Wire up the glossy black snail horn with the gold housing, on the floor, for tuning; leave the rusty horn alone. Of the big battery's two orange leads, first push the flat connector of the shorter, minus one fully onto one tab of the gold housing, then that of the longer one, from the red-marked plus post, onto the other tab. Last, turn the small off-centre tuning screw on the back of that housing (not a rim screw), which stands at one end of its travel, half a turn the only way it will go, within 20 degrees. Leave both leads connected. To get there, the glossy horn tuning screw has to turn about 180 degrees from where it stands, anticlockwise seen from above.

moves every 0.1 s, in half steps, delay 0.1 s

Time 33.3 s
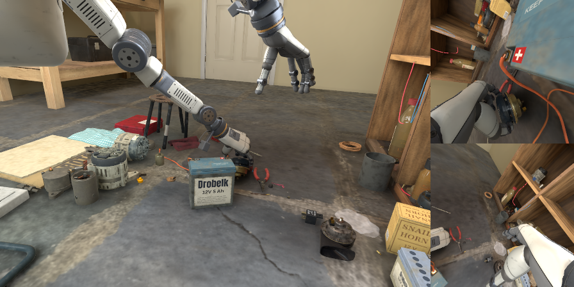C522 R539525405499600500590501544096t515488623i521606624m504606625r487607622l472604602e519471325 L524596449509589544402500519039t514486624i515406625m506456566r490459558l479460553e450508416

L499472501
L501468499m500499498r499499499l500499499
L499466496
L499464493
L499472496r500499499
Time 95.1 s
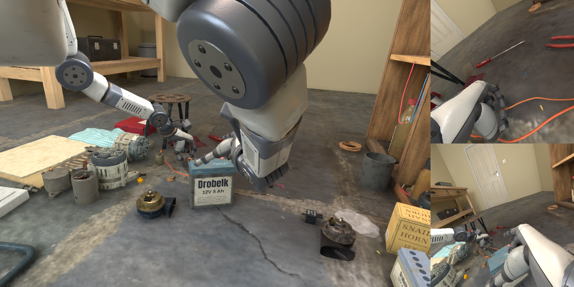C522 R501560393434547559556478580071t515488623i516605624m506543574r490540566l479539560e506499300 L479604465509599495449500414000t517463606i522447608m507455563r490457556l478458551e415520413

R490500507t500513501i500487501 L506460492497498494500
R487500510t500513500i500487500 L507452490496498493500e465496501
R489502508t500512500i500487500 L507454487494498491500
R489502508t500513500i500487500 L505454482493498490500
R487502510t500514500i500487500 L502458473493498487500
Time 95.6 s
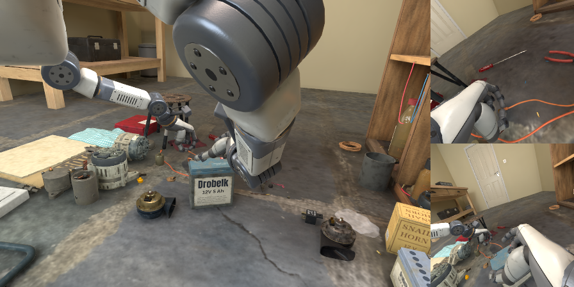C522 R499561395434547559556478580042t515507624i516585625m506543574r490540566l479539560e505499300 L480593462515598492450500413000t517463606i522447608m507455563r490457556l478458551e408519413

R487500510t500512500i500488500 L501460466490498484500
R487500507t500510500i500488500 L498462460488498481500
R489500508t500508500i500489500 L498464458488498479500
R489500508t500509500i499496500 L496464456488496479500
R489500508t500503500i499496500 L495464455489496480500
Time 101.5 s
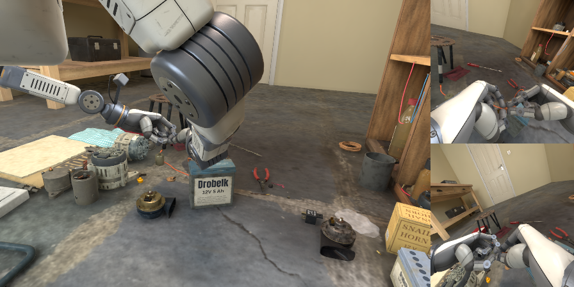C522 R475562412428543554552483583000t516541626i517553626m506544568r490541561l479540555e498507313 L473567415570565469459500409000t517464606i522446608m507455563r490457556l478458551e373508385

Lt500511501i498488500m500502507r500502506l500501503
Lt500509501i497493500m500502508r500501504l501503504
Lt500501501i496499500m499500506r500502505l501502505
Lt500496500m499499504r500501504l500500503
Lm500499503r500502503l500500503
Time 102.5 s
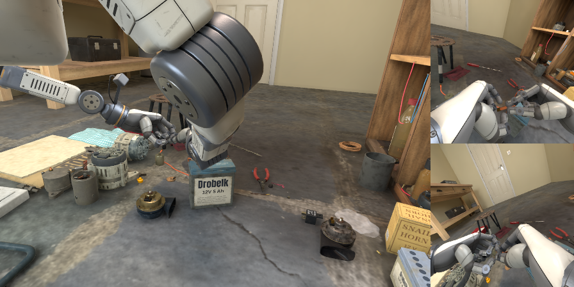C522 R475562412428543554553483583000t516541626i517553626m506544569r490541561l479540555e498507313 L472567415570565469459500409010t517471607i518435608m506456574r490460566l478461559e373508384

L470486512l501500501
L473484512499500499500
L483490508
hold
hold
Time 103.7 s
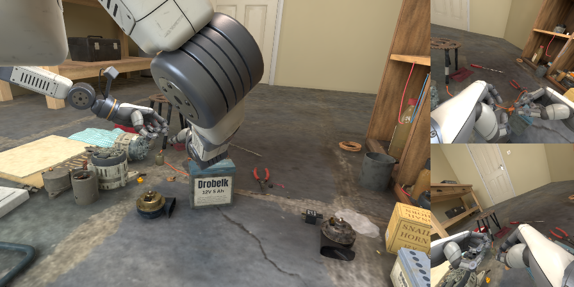C522 R475562412428543554553483583000t516541626i517553626m506544569r490541561l479540555e498507313 L466563417570564469459500409010t517471607i518435608m506456574r490459566l479461560e366503390

hold
Le497498514
R500502500 L500500500
Le497496514
hold
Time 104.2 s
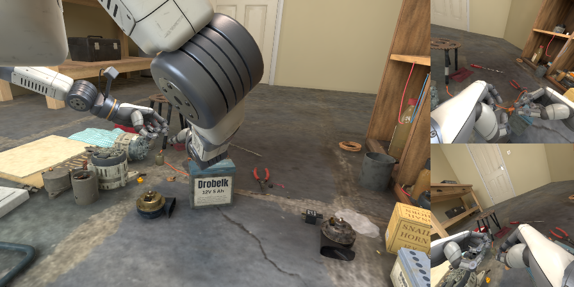C522 R475562412428543554553483583000t516541626i517553626m506544569r490541561l479540555e498507313 L466563417570564469459500409010t517471607i518435608m506456574r490459566l479461560e366502393

Le497496520
L500502500
L500500500e498494527
Le497492537
Le498490544
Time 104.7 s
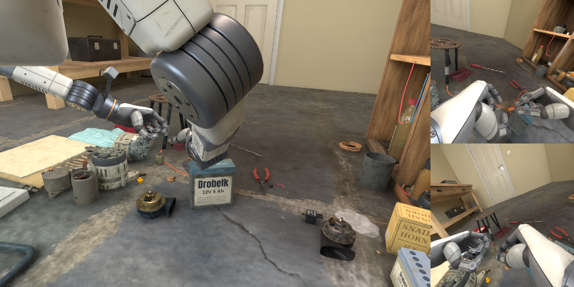C522 R475562412428543554553483583000t516541626i517553626m506544569r490541561l479540555e498507313 L466564417570564469459500409010t517471607i518435608m506456574r490459566l479461560e365501398

L500500500e501488550
Le505486562
Le510484571
Le519482577
R496500499496498496500 L496502499507500504500e516486554
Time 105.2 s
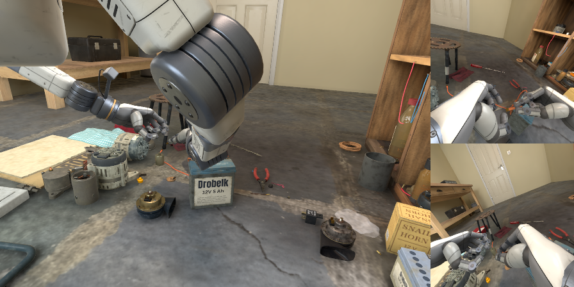C522 R475562412428543554553483583000t516541626i517553626m506544569r490541561l479540555e498507313 L466563417570564469460500409010t517471607i518435608m506456574r490459566l479461560e366498413

R489504494493494487500 L490504498522500509500e507498518
R485504493490492481500 L489506497531500512500
R482504493489494480500 L489506494534500512500
R482504493488494481500 L489506494534500512500
R482506493489492483500 L489508494535500513500
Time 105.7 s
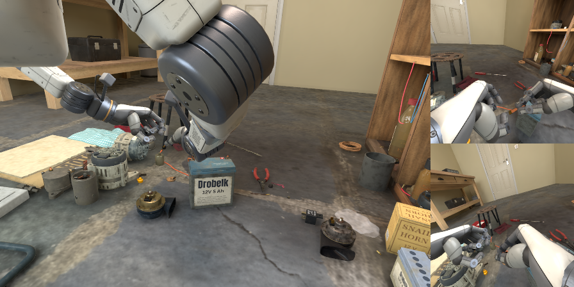C522 R472564411431555548547483587000t516541626i517553626m506544569r490541561l479540555e500506311 L464565417565575483459516410010t517471607i518435608m506456574r490459566l479461560e368497418

R482504493490492481500 L489508494532500513500
R482506493489494480500 L489508494532500513500
R483506491488494481500 L486510494534500512500
R483504491488492481500 L487510496534500512500
R483504491489492480500 L489510494534500512500
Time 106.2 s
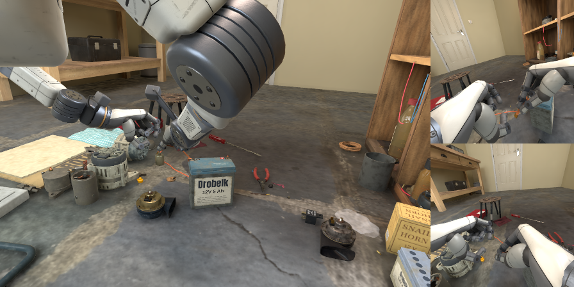C522 R467566408440571537538485591000t516541626i517553626m506544569r490541561l479540555e503504311 L460567417554583509455538419010t517471607i518435608m506456574r490459566l479461560e368501410

R485506490490492481500 L489510494534500512500
R485510487490492481500 L489510494532500513500
R488510484488494481500 L487510496532500513500
R490510481488494481500 L487510496534500512500
R493512479490492481500 L489512494534500512500
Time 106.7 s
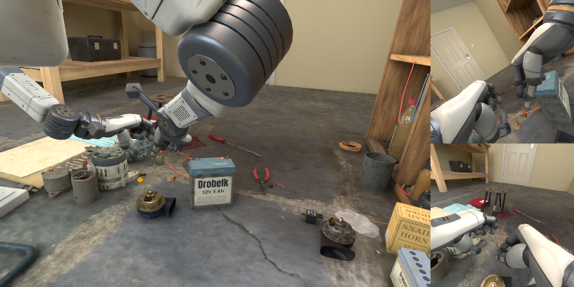C522 R464568404452584524529489595000t516541626i517553626m506544569r490541561l479540555e505501313 L456570416544582536449556434010t517471607i518435608m506456574r490459566l479461560e370505402

R492514477490492481500 L489512494534500512500
R493514476488494481500 L487512496534500512500
R495514477488494481500 L489512497531500512500
R495514477489492480500 L489514497531498512500
R495516477489492483500 L490520496527498510500
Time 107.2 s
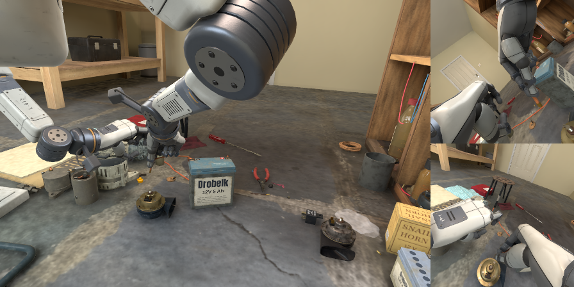C522 R463572398467594512521495598000t516541626i517553626m506544569r490541561l479540555e506500314 L452573416535571561442567454010t517471607i518435608m506456574r490459566l479461560e374510395

R493516479490494484500 L493528496521500507500e531518495
R495518483493496487500 L496536499513500504500e537520501
R496520490496498493500 L496546501506500503500
R499520496497498497500 L499552501
R500522497 L500554500
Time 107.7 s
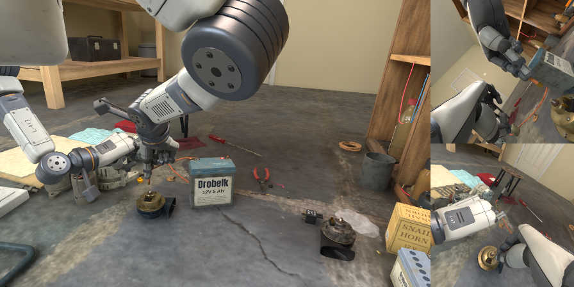C522 R462577393480598504516499599000t516541626i517553626m506544569r490541561l479540555e504501316 L450581415530562573438571466010t517471607i518435608m506456574r490459566l479461560e383515393

R499518499 L500540500
L499516501
hold
hold
R501506499500510494500
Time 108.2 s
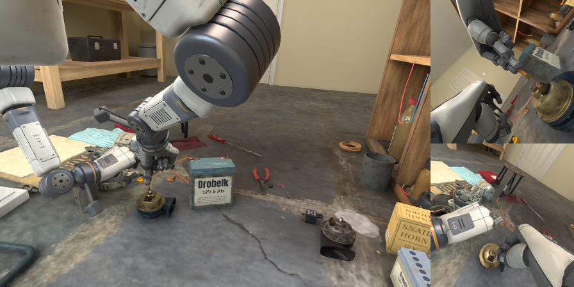C522 R462581392480598503515500599000t516541626i517553626m506544569r490541561l479540555e503502316 L450589415530562572438571466010t517471607i518435608m506456574r490459566l479461560e391518391

R499514499500520492500 L500500500
R496516499500524492500
R497514497502524490500
R497508497
R499504499501504499500
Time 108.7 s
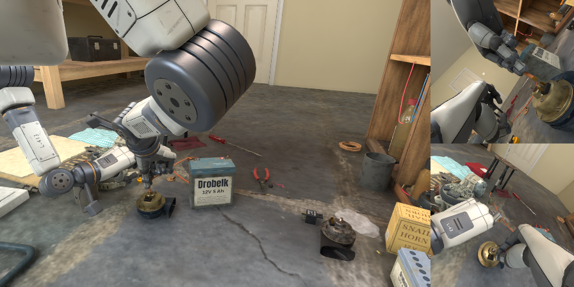C522 R461584392487599506532498595000t516541625i517553626m506544569r490541561l479540555e496509313 L450589415530562572438570466010t517471607i518435608m506456574r490459566l479461560e391518391

hold
R500500500
hold
hold
R501500501499498501500
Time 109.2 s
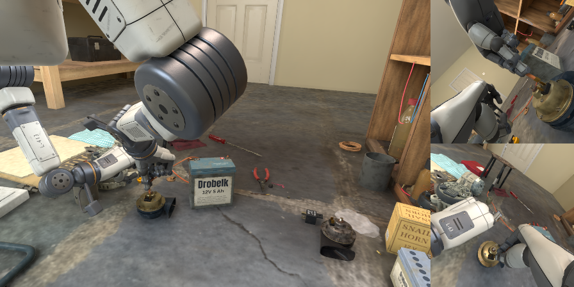C522 R461584392488599507533497594000t516541625i517553626m506544569r490541561l479540555e495510312 L450589415530562572438570466010t517471607i518435608m506456574r490459566l479461560e391518391

R501502501500496503500
R500504500500496503500
R500506500
R500506500
R499508499
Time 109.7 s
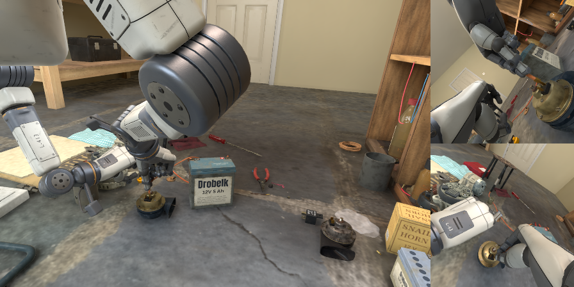C522 R461585392486599506531498595000t516541625i517553626m506544569r490541561l479540555e496509313 L450589415530562572438570466010t517471607i518435608m506456574r490459566l479461560e391518391

hold
hold
hold
R500508497
R501510496
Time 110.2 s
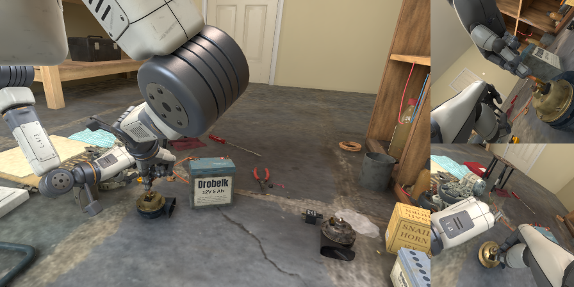C522 R461585392486599507531498595000t516541625i517553626m506544569r490541561l479540555e495509313 L450589415530562572438570466010t517471607i518435608m506456574r490459566l479461560e391518391

R500512494
R500514494
R502514493
hold
hold
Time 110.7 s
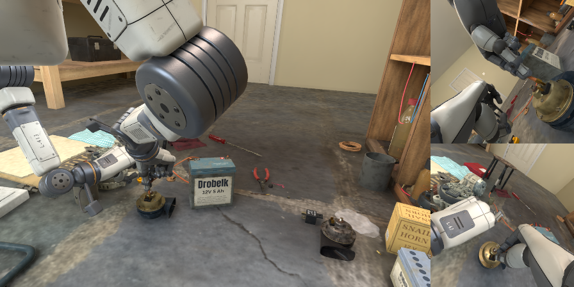C522 R461585392486599507531497595000t516541625i517553626m506544569r490541561l479540555e495510313 L450589416530562572438570466010t517471607i518435608m506456574r490459566l479461560e391518391

hold
R503514492
R504516490
R503518489
R504518487
R504520487
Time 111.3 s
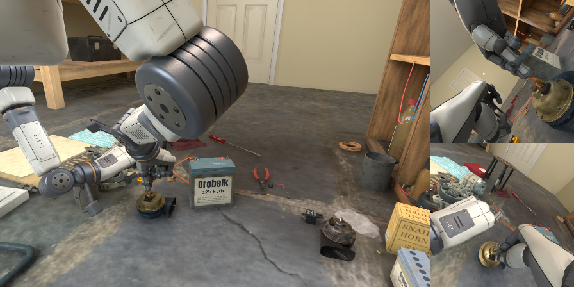C522 R461586392486599508531497595000t516541625i517553626m506544569r490541561l479540555e495510312 L450589415530562572438570466010t517471607i518435608m506456574r490459566l479461560e391518391

R504520487
hold
hold
hold
R502520490
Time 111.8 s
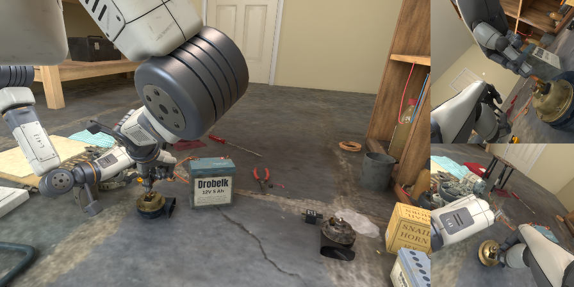C522 R462586391486599508531497595000t516541626i517553626m506544569r490541561l479540555e495510312 L450589416530562572438570466010t517471607i518435608m506456574r490459566l479461560e391518391

R502522490
R502524490
R503524492
R503524492
R502520493
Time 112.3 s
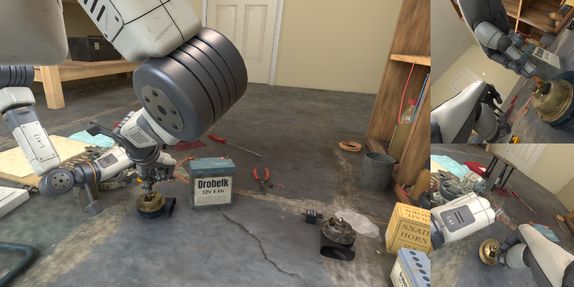C522 R462587391486599507531497595000t515539626i517552626m506544569r490541561l479540555e495510311 L450589416530562572438570466010t517471607i518435608m506456574r490459566l479461560e391518391

R502520493
hold
hold
R501520496
R501520501
R500520503
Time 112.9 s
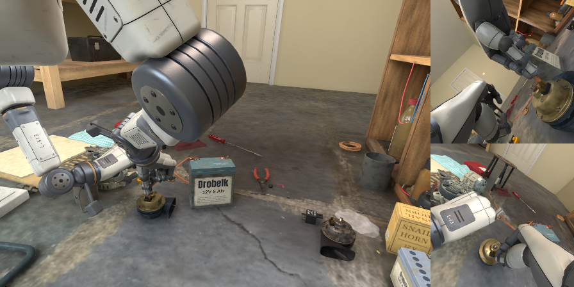C522 R462587391486599507531497595000t515538626i517551626m506544569r490541561l479540555e494510311 L450589416530562572438570466010t517471607i518435608m506456574r490459566l479461560e391518391

R501520504
Rt502518495i501490497
hold
Rt503520494i501488495m500500499r500501499l500500499
Rt504521494i502486495m500500498
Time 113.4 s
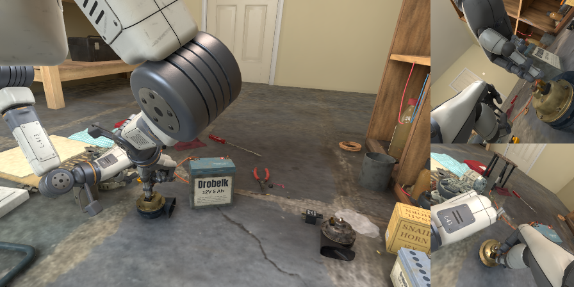C522 R462589392486599507531498595000t512536626i517551625m506544569r490541561l479540555e494511313 L450589415530562572438570466010t517471607i518435608m506456574r490459566l479461560e391518391

R501510496t504523493i503484494r500501498
R501506496t504525492i503483493m500500498l500501499
R501504496
R500500497t505527491i504481492m500501498r499500498l500501498
R500498497t505528491i503480491m500501498
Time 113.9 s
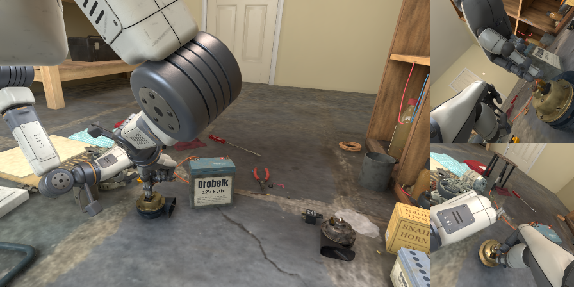C522 R462588392486599507531498595000t512537626i518551625m506544566r490542559l478541554e494511313 L450589415530562572438570466010t517471607i518435608m506456574r490459566l479461560e391518391

R500498500t506528490i504478490m500501498r500501498
Rt506523493i503483493m500500498r500501498l500501499
Rt505517495i502488495m500500498l500501499
hold
hold
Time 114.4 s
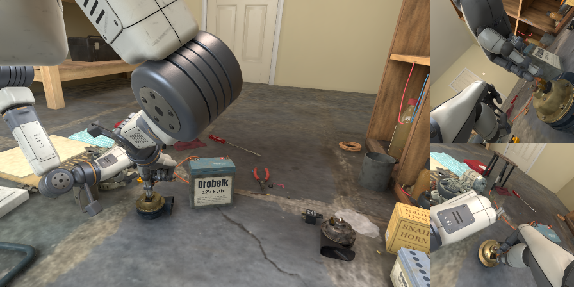C522 R462588392486599506531498595000t510538626i517552626m506545563r490543556l478542551e494511313 L450589415530562572438570466010t517471607i518435608m506456574r490459566l479461560e391518391

Ri502487495
R500500500t506514496i502489496m500500501l500499500
R500502500t505505498i500498499m500498503r500500503l501498502
R500504500t505495499i499508500m500500506r500497505l501498506
Rt505491499i499511500m500498507r500498505l501498507
Rt504491498i499512499m500500504r500499503
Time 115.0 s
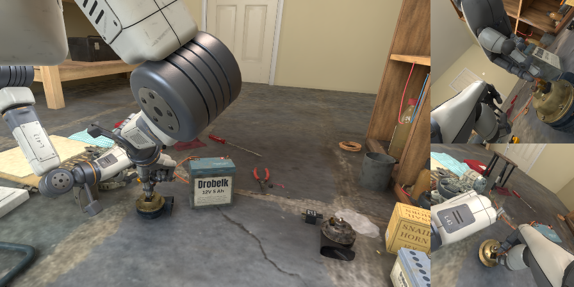C522 R462589392486599506531498595000t513536625i516556626m506544567r490541560l479540555e494511313 L450589415530562572438570466010t517471607i518435608m506456574r490459566l479461560e391518391

Ri499507500m500498504r500500502
Rt500498500m500500502r500500502l500500502
Ri500499500m500500502r500500502
Ri500499500m500501502r500500502
Rr500500502
Rr500500502
hold
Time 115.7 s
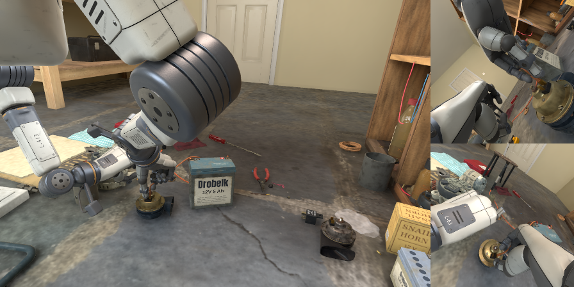C522 R461589392486599506531498595010t515529625i515565626m507543573r490540565l478539560e493511313 L450589415530562572438570466010t517471607i518435608m506456574r490459566l479461560e391518391

hold
Rt500506500i501494500m500500501
hold
Ri501494500
Rt499505500i500494500
Rt500505500i500494500
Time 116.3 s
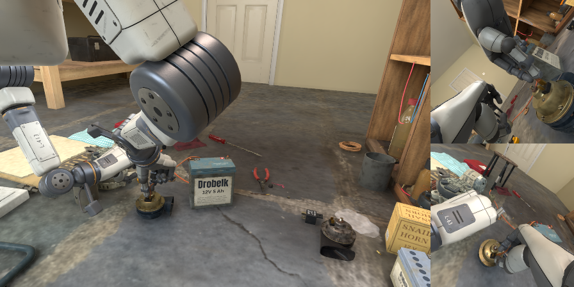C522 R462589392486599506531498595001t515535625i516559626m507543574r490540566l478539560e493511313 L450589415530562572438570466010t517471607i518435608m506456574r490459566l479461560e391518391

Rt500505500i501494500
Rt500502499i501495499
Rt501514495i502486495m500500499r500500499l501500499
Rt502525490i504476489m500500497r500500497l501500497
Rt504532486i506470485
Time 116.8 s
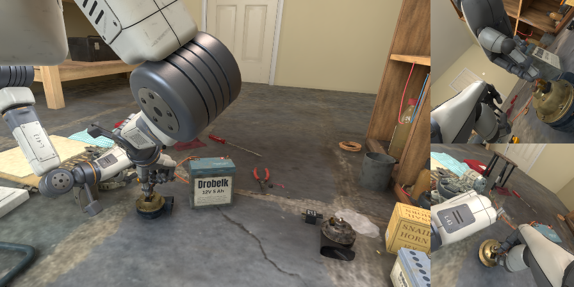C522 R462589392486599506531498595000t515537625i516553626m507543574r490540565l479539559e494511313 L450589415530562572438570466010t517471607i518435608m506456574r490459566l479461560e391518391

Rm500500497r500500497
Rt503520492i504481491m500500497r500500497l501500497
Rt504521491i504479490m500500497
Rt505524489i505476488m500500497r500500497
Rt505526487i505474486m500500497r500501497l500500498
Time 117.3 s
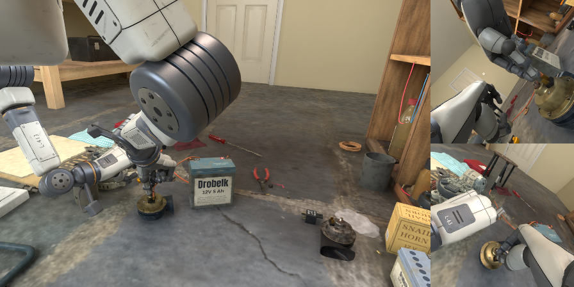C522 R462589392486599506531498595000t513542624i517550625m507543569r490540560l479539555e493511313 L450589415530562572438570466010t517471607i518435608m506456574r490459566l479461560e391518391

R500502500m500500497l500500498
R500504500m500500497r500501497l500500498
R501506499i505474486m500500497l500501498
R501508499m500501498r500501498e503498503
R501508499m500501498l500501499
R501506499m500501499r499501499l500501499
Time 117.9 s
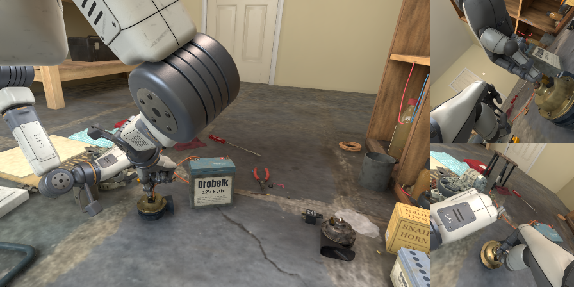C522 R461590392486599506531498595000t513543623i517550625m507544564r490541557l479540552e493511313 L450589415530562572438570466010t517471607i518435608m506456574r490459566l479461560e391518391

R501506499m500501499r499501499
Rl500501500
Rr500501500l500501500
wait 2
R500494500
R499486499
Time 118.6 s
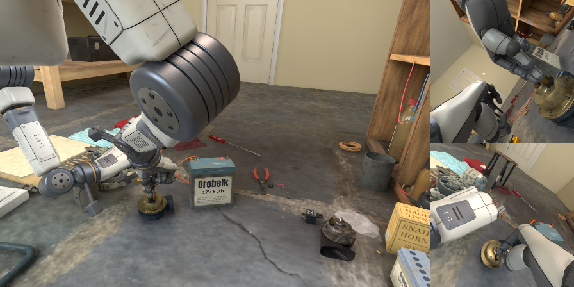C522 R462590392486599506531498595000t512543623i517550625m507545563r490543556l478542551e493511314 L450589415530562572438570466010t517471607i518435608m506456574r490459566l479461560e391518391

R500480500
R500480500
R500486500
hold
hold
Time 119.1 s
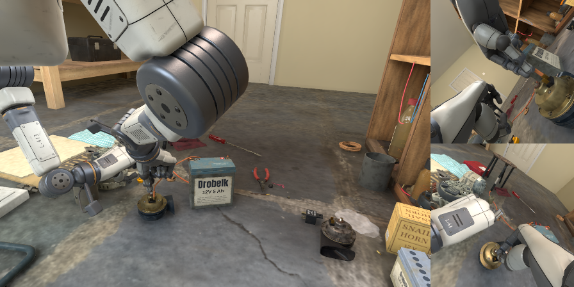C522 R462586392486599506531498595000t512543623i517550625m507545563r490543556l478542551e495510313 L450589415530562572438570466010t517471607i518435608m506456574r490459566l479461560e391518391

hold
Rt505521489i505478488m500500501
Rt504507495i503492495m500499505r500498503l501498503
Rt503492499i500509500m500499506r500499505l501498506
Rt502486501i499515502m500498508r500498506l501498507
Rm500499507
Rt499492501i498508501r500500502l500499503
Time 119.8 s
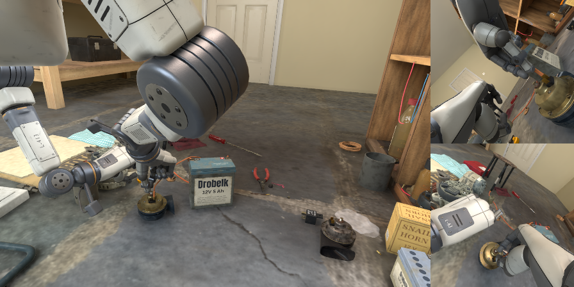C522 R462586392486599506531498595003t515534623i517560626m507543570r490541562l479540557e495510313 L450589415530562572438570466010t517471607i518435608m506456574r490459566l479461560e391518391

Rt500498501i499502500r500500502
Rr500500502
Rt500501501r500500502
Rt500501500i499500500r500500502
Rt500501500
R503500500
R510502499t501501500
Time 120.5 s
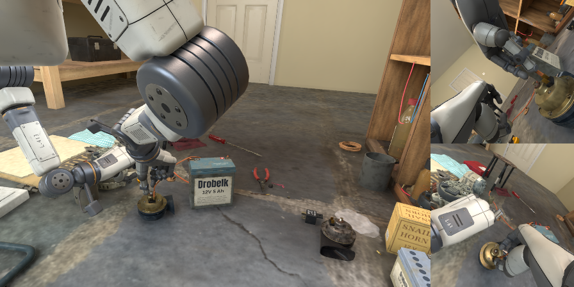C522 R462586392486599506531498595009t514530624i515564626m507543574r490541566l478539559e495510313 L450589415530562572438570466010t517471607i518435608m506456574r490459566l479461560e391518391

R516502496
R514500495
R510500496
R506500500i500499500
hold
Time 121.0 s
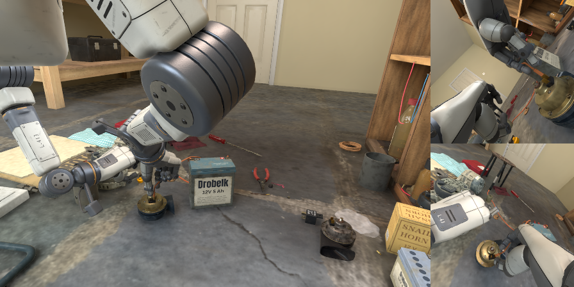C522 R465586391486599506531498595008t515531624i515564626m507543574r490541566l478539559e497509311 L450589415530562572438570466010t517471607i518435608m506456574r490459566l479461560e391518391

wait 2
Rt500504500i501493499
Ri501492499
Rt500504500i501493499
Rt500504500i501495500
Rt500504500i501496500
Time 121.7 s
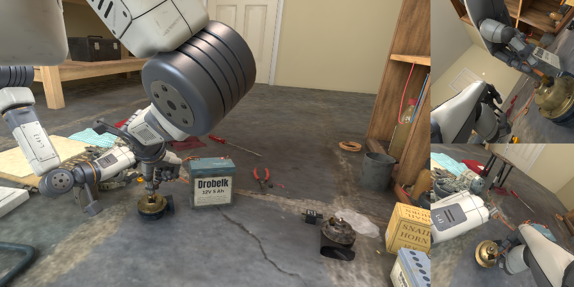C522 R465586391486599506531498595001t515534624i516557625m507543574r490541566l478539559e497509312 L450589415530562572438570466010t517471607i518435608m506456574r490459566l479461560e391518391

Rt500504500i500496500
Rt500504500i500495499
Rt499504500i500495499
Rt500505500i501495499
Rt500506500i501494499
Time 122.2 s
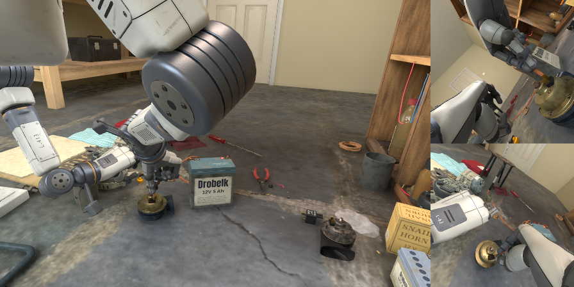C522 R465586391486599506531498595000t515538625i516553626m507543574r490541566l478539559e497509312 L450589415530562572438570466010t517471607i518435608m506456574r490459566l479461560e391518391

hold
Rt500509497i501491497
Rt501515494i502484494m500500497r500500497l501501498
Rt502520492i504479492
Rt502520492m500500497r500500497l501501497
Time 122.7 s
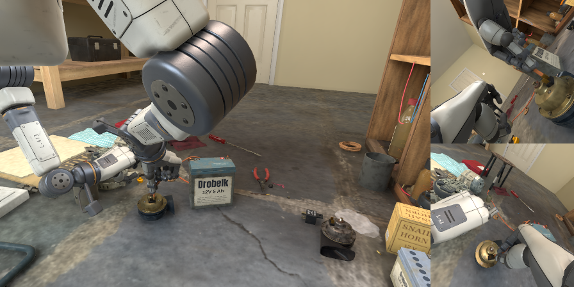C522 R465586391486599506531498595000t515540625i516553626m507543573r490541565l478539559e497509312 L450589415530562572438570466010t517471607i518435608m506456574r490459566l479461560e391518391

Rm500500497r500500497
Rm500500497l500500498
Rm500500497r500500497l500500498
Rm500500497r500500497l500500498
R500500500m500500497l500501498
